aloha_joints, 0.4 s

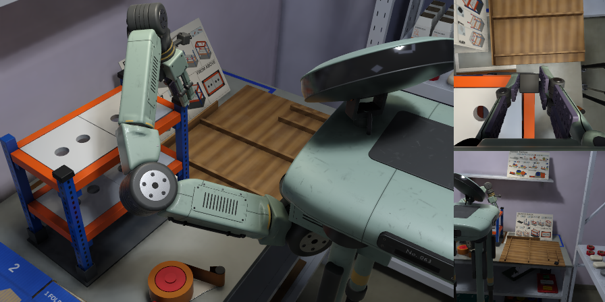R joints -48 110 52 92 51 105 30, 641 -95 366, -2 -38 -93, -100 6 -1, 31. Torso joints 616. Base. Camera -35 729 1043, 42 -65 -63, -83 -56 2
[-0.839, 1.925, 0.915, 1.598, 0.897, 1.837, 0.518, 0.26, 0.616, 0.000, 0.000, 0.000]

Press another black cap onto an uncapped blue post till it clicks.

[-0.839, 1.926, 0.915, 1.596, 0.896, 1.837, 0.518, 0.42, 0.616, 0.000, 0.000, 0.000]
